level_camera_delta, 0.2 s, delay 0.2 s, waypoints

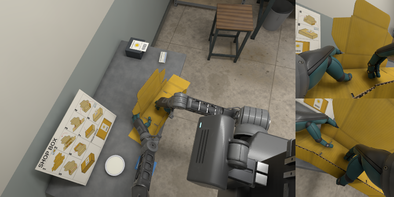R 7 1151 486, 8 99 -7, -81 10 57, 72, tips 15 2 124, 21 88 126, 4 89 125, -12 84 122. L -107 1150 458, 22 57 79, 77 39 -50, 53, tips 19 -19 124, 22 -89 125, 4 -85 125, -13 -88 122. Base. Camera 1973, -7 89 45, 100 8 0

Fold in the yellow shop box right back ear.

R523440521499502523482t500513500i501494500m500495500r500498500 L506510497499500500514t496512501i499499501m500497501r500500500 B500500500
